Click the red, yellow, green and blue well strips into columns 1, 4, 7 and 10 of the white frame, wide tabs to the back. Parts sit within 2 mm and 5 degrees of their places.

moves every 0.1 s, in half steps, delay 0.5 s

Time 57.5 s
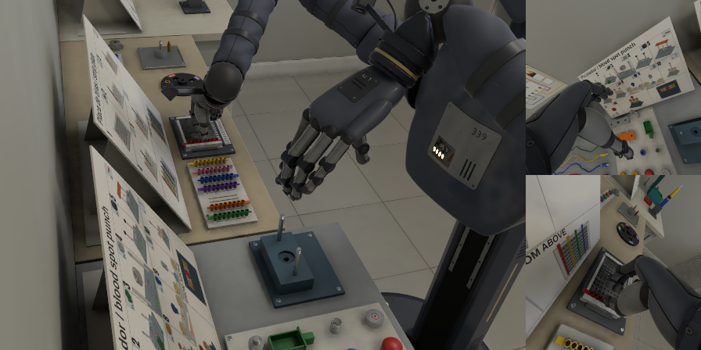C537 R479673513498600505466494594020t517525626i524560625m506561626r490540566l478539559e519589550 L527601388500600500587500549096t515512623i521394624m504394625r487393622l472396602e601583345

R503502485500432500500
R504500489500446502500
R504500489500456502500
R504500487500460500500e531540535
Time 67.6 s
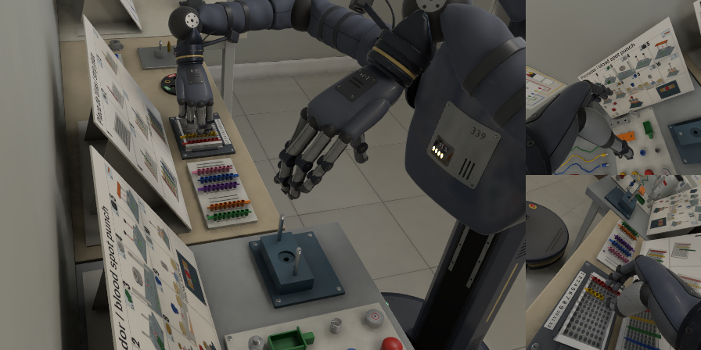C537 R481670510499600504530504405014t515533624i524563627m506561626r490540566l479539559e535627574 L528600388500600500587500549096t515512623i521394624m504394625r487393622l472396602e600583345

R528500403496500499500
R528500405495500497500
R528500405495500497500
R528500405494500499500
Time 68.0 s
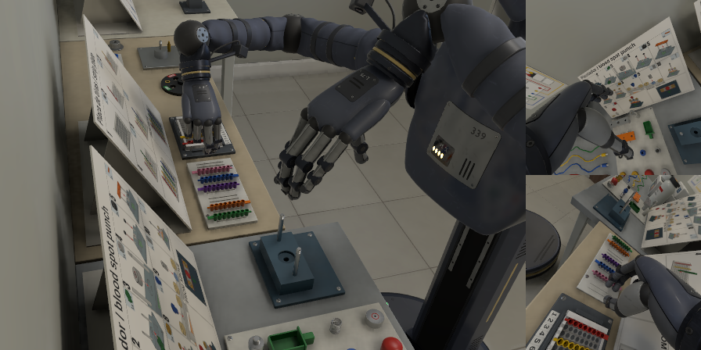C537 R487670489500600501530501405013t515533624i524561626m506561626r490540566l479539559e528639566 L527600388500600500587500549096t515512623i521394624m504394625r487393622l472396602e601582345

R526502411
R524504422496500499500
R516512446
R509518472
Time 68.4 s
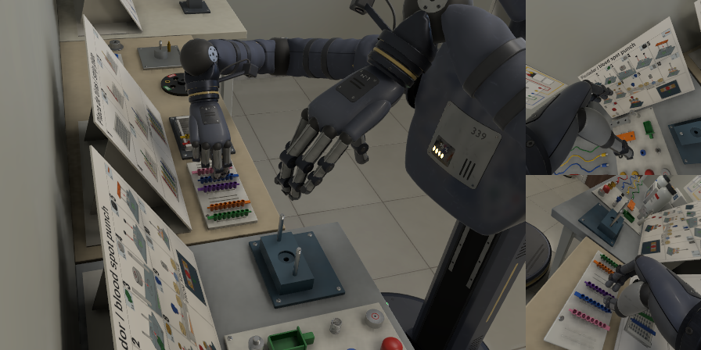C537 R492670468502600498530497405013t515533624i524561626m506561626r490540566l479539559e521649554 L527600387500600500587500549096t515512623i521394624m504394625r487393622l472396602e601582345

R502514491498500500500
hold
hold
R500500500
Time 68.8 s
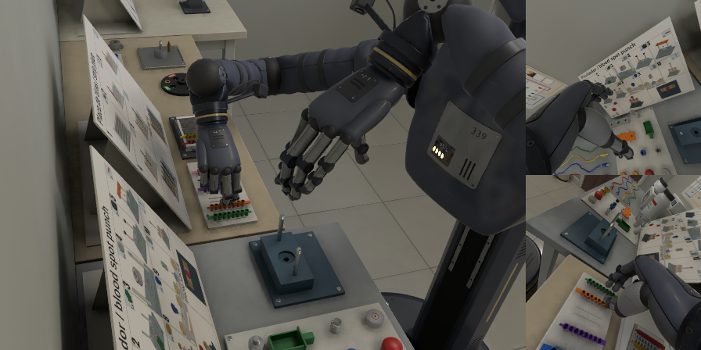C537 R497671452502600495530495405013t515533624i524561626m506561626r490540566l479539559e516654542 L527600387500600500587500549096t515512623i521394624m504394625r487393622l472396602e601582345

R500502500
R500512500
R500520500
R500522500
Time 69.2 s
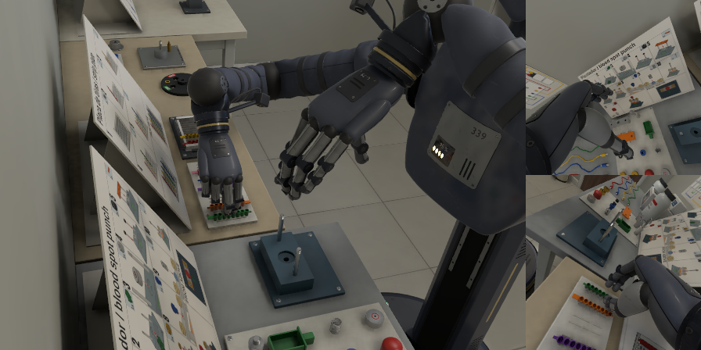C537 R497673450502600494530494405013t515533624i524561626m506561626r490540566l479539559e516655541 L528600387500600500587500549096t515512623i521394624m504394625r487393622l472396602e601582345

R500520500
hold
hold
hold
R500502498t500504501i500494500m500494500
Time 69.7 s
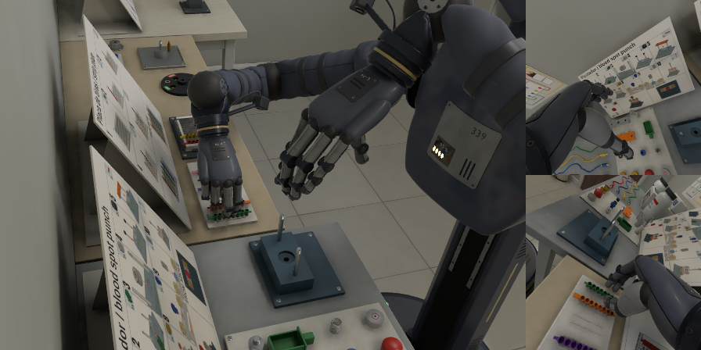C537 R497675450502600494530494405013t515533624i524561626m506561626r490540566l479539559e517656542 L527600387500600500587500549096t515512623i521394624m504394625r487393622l472396602e601583345

hold
Rt500504500i500494499m500494499
R502500500t500501499i500495499m500496499
Rt500507498i499497499
R500498500t501513496i498496499m500496498r500500498l500500498
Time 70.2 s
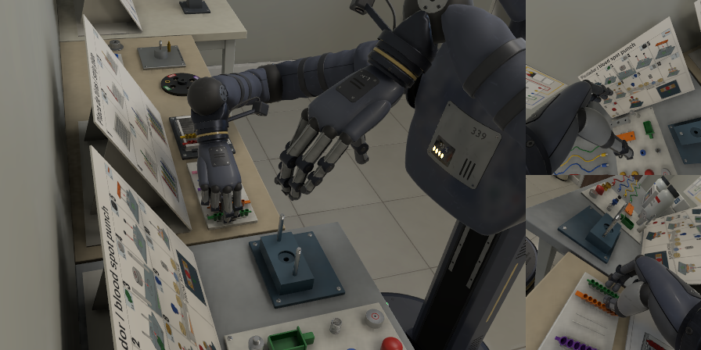C537 R497677450502600494530494405013t515533624i524560626m506561626r490540566l479539559e517657542 L528600387500600500587500549096t515512623i521394624m504394625r487393622l472396602e601583345

R500486500t501516495i498495498m499495497r500500497
R499470504r500500497l501500497
R492462524i499493497m499493496r500500497
R485464548m500493497r500500497l501501498
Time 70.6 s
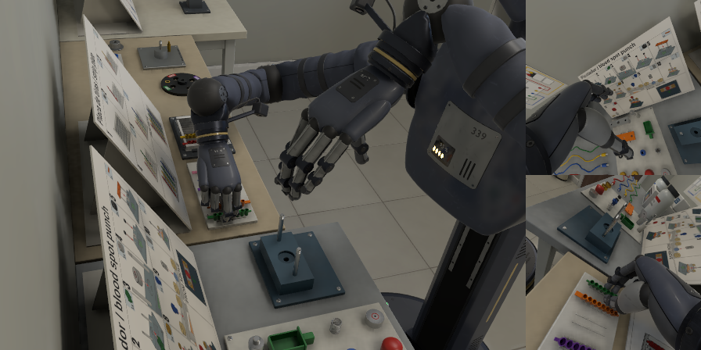C537 R497678450502600494530494405006t515534625i525555626m506555626r490540566l479539559e517657542 L528600387500600500587500549096t515512623i521394624m504394625r487393622l472396602e601583345

R478478574r500500497l500500498e517468556
R473492591e528464570
R470498596r500501497l500500498
R470500596
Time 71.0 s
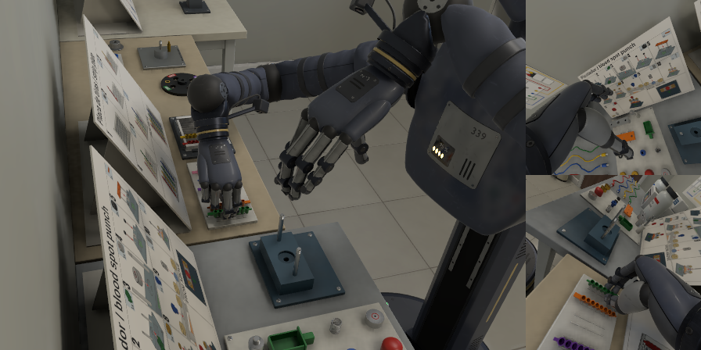C537 R497674451502600494530494405004t515537624i524555626m506555625r490540563l479539556e517655543 L527600387500600500587500549096t515512623i521394624m504394625r487393622l472396602e601583345

R470502596
R470502596r499501498l500501498
R470500596
R470500596
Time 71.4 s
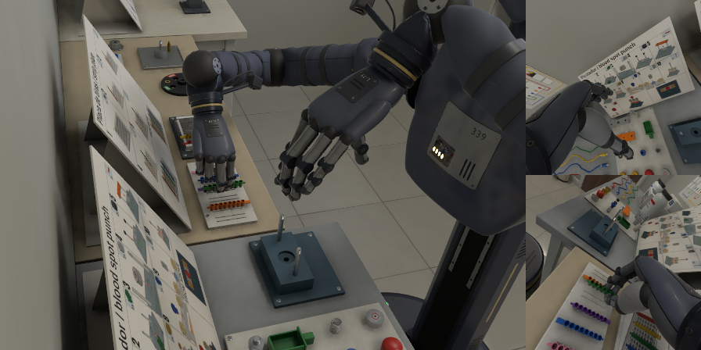C537 R492670467502600494530494405004t515536624i524555625m506555626r490540559l479539554e522648556 L527600388500600500587500549096t515512623i521394624m504394625r487393622l472396602e601583345

R470500596t502514496r500502499l500501499
R469500594
R471500591
R474502585
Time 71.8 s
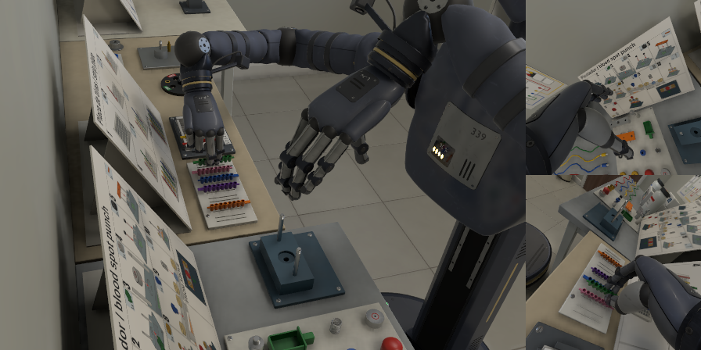C537 R486670488502600494530494405004t515536624i524555625m506555626r490541557l479540552e530639567 L527600387500600500587500549096t515512623i521394624m504394625r487393622l472396602e601583345

R478506567
R485510548
R493514526
R498518509
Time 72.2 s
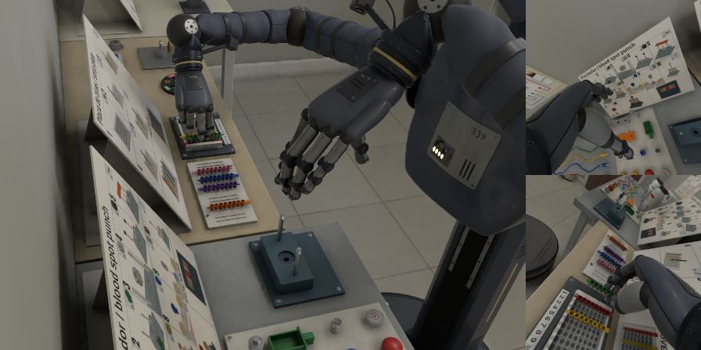C537 R479670508502600494530493405004t515536625i524555625m506555626r490543556l478542551e535630573 L528600387500600500587500549096t515512623i521394624m504394625r487393622l472396602e601583345

R500512502
hold
hold
R502500498
